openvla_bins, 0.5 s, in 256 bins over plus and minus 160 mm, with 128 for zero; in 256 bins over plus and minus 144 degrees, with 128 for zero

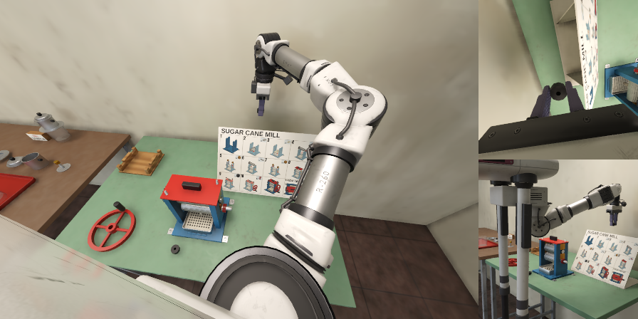R 90 -204 665, 0 68 73, -12 73 -68, 29. Base. Camera 670, 0 -68 -73

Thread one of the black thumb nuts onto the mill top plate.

128 128 128 128 128 128 1 22 133 129
